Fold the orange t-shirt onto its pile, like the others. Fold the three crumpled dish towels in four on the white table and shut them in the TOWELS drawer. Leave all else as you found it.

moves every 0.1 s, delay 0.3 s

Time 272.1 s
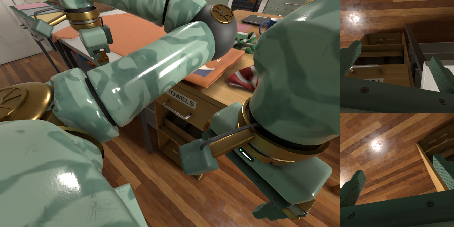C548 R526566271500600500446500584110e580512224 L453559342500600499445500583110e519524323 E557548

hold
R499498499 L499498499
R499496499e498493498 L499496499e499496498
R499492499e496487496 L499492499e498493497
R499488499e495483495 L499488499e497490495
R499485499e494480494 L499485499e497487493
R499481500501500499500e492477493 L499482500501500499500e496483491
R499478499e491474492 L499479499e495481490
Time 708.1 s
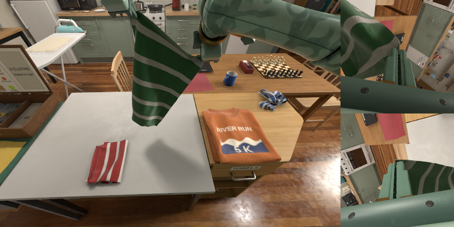C546 R530551368510570570503570429002e589527302 L476523369510566574497425567002e409503294 E500546

R502500499500499503500 L499508499498499503500
R502500500500499503500 L498513499498499504500
R501500500500499503500 L497519499498499504500
R502500500500498503500 L495523500498498503500
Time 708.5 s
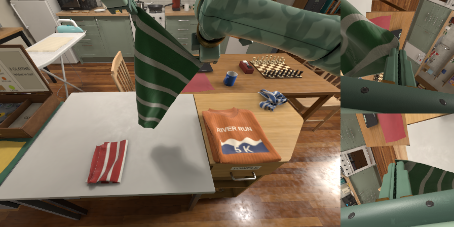C546 R530552368512570571504571430002e588527302 L477521369512564576496424565002e408502293 E500546

R503500499500498504500 L494528500498498503500
R504501499500499504500 L494533500498499503500
R504501499500499503500 L493539500497499503500
R503501500500499503500 L492541500497499503500
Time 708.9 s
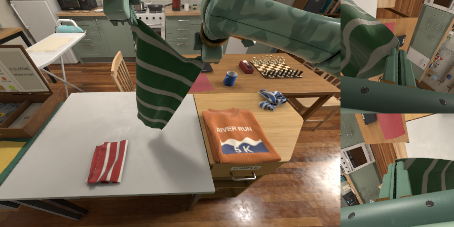C546 R530552368507570571502571429002e591529301 L475529369507567574498426567002e408504294 E500546

R503501500 L493536500498499503500
R503500499500499502500 L495526499499499502500
R502500499 L498514498
hold
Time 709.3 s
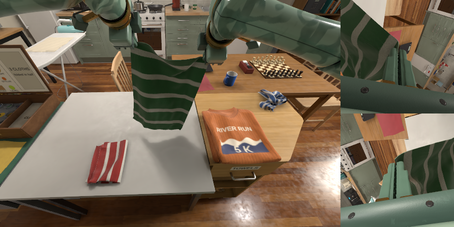C546 R532553368503571571500571429002e594531300 L472545369503570571500429570002e406510296 E500546

hold
hold
L500499500
R500499499
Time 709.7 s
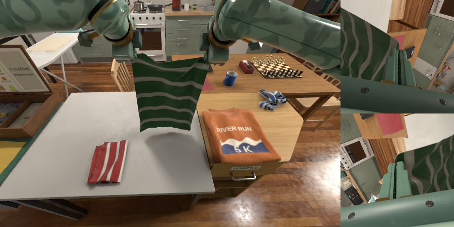C546 R533553368501571571499571429002e595531300 L471552369501571571501429571002e405513297 E500546

hold
hold
hold
hold
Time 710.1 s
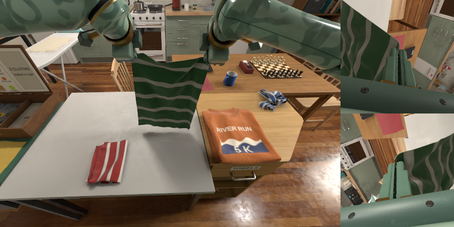C546 R533553368501571571499571429002e595531300 L471552369501571571501429571002e406513297 E500546

hold
hold
hold
hold
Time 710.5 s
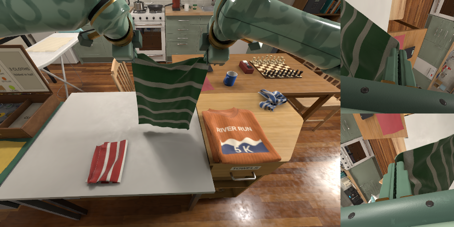C546 R533553368501571571499571429002e595531300 L471552369501571571501429571002e406513297 E500546

hold
hold
hold
hold
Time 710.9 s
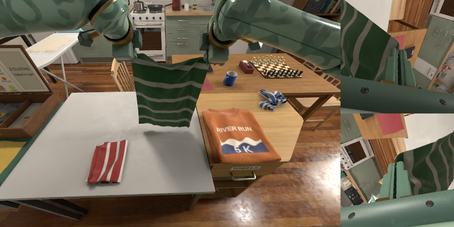C546 R533553368501571571499571429002e595531300 L471552369501571571501429571002e406513297 E500546

hold
hold
hold
hold
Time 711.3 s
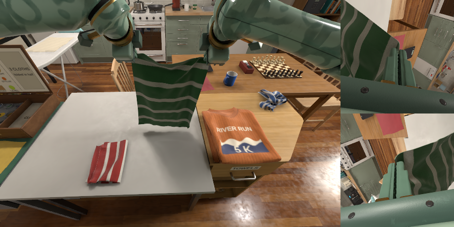C546 R533553368501571571499571429002e595531300 L471552369501571571501429571002e406513297 E500546

hold
hold
hold
hold
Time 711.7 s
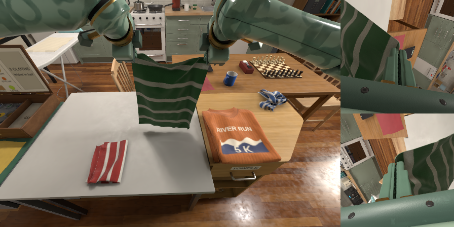C546 R533553368501571571499571429002e595531300 L471552369501571571501429571002e406513297 E500546

hold
hold
hold
R501504500 L498507499
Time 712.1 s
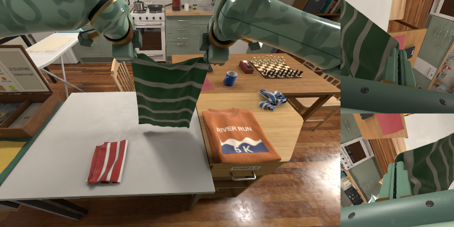C546 R533553368501571571499571429002e595531300 L471552369501571571501429571002e406513297 E500546

R501509500 L497515499
R501515500 L496522500
R501517499 L496524499e496509501
R501517493498501500500 L497523494498501500500
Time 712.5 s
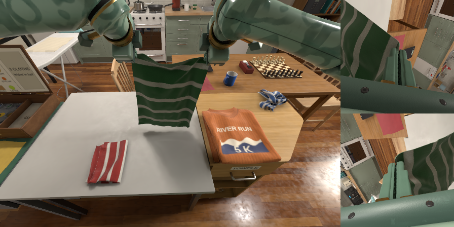C546 R533554368501571571499571429002e595532300 L471553369501571571501429571002e405513297 E500546

R500517486496500500500 L499519487496501500500
R500516478495500500500 L500517478494500500500
R500516472494500500500 L500516471494500501500
R500515469494500500500 L500516469494500501500
